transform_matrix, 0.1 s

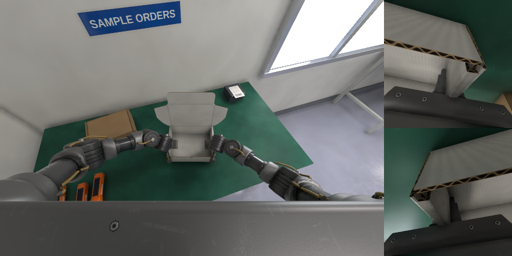R 514 -125 28, 42 -1 -91, 1 100 -1, 10. L 514 134 27, 41 0 -91, 0 100 0, 11. Base. Head 0 57. Camera 109 -1 842, 55 0 -84, 0 -100 0
right matrix: -0.907 0.006 0.420 0.514 0.003 1.000 -0.007 -0.125 -0.420 -0.006 -0.907 0.028; gripper: 0.010
left matrix: -0.914 -0.004 0.407 0.514 -0.004 1.000 0.002 0.134 -0.407 0.000 -0.914 0.027; gripper: 0.011
base: 0.000 0.000 0.000
head: 0.000 1.001

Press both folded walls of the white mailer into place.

right matrix: -0.906 -0.003 0.423 0.516 -0.004 1.000 -0.003 -0.122 -0.423 -0.005 -0.906 0.010; gripper: 0.014
left matrix: -0.908 -0.004 0.419 0.515 -0.005 1.000 -0.002 0.135 -0.419 -0.004 -0.908 0.010; gripper: 0.013
head: 0.001 1.001
